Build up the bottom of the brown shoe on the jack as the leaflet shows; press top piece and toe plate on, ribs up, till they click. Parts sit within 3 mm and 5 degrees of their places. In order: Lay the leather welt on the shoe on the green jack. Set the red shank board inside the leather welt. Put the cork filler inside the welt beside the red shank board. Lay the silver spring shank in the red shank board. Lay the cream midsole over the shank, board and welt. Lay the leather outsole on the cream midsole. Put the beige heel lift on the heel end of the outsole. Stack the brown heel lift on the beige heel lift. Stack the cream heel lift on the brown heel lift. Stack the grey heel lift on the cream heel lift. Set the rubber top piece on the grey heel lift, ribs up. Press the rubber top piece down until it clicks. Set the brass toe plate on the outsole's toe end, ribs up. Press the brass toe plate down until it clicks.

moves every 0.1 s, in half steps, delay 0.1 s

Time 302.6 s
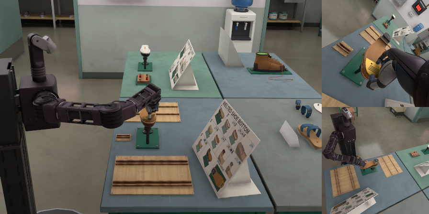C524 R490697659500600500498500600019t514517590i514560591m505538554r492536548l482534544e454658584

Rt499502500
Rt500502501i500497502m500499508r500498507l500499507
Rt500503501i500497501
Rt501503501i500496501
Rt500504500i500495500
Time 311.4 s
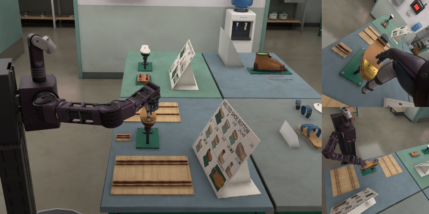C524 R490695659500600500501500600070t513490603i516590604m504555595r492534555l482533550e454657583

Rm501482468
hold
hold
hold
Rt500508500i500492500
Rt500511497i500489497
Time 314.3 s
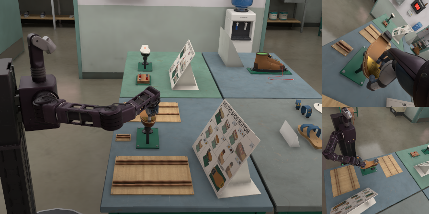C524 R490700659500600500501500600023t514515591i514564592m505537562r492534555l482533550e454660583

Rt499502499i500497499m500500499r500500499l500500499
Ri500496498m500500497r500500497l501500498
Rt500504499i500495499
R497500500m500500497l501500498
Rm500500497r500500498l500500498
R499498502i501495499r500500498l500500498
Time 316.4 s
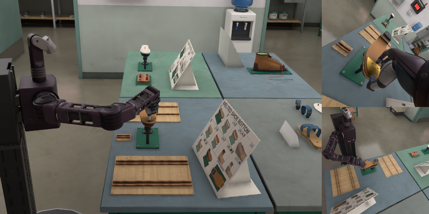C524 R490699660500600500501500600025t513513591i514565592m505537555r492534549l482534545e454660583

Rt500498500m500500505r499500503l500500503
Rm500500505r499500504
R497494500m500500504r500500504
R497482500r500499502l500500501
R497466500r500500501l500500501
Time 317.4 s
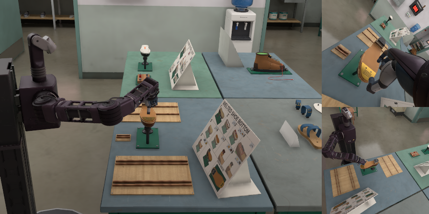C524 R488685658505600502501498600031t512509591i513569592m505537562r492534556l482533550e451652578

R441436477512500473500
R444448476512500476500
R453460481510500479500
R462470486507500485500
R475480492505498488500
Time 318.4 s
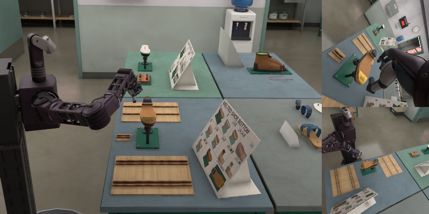C524 R474670652528595513498487599031t512509591i513569592m505537562r492534556l482533550e442649564

hold
hold
hold
hold
hold
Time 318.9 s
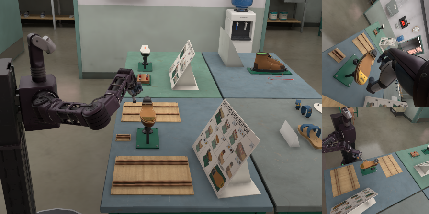C524 R474670652528595513498487599031t512509591i513569592m505537562r492534556l482533550e442649564

hold
hold
hold
hold
hold
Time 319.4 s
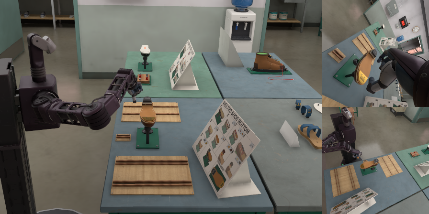C524 R474670652528595513498487599031t512509591i513569592m505537562r492534556l482533550e442649564

done
